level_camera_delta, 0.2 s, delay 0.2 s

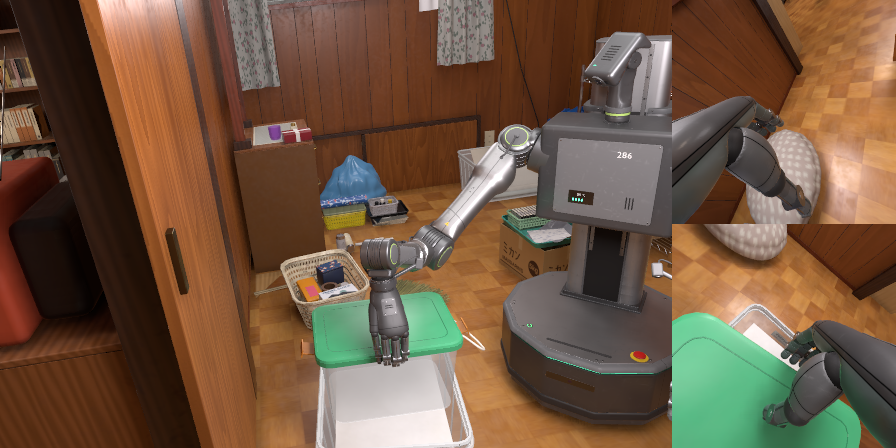R 74 807 1056, -3 92 39, 11 39 -91, 79, tips 18 7 148, 25 104 149, 5 104 149, -15 104 145, -33 105 130. L 560 699 715, 0 100 0, 60 0 80, 114, tips 18 13 147, 25 -124 148, 5 -125 149, -15 -125 145, -33 -123 122. Camera 1311, -4 40 91, 100 9 0

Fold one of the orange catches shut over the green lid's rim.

R498500500500500500499t500500500i500500500m500500500r500500500l500502500 L500500500500500500500
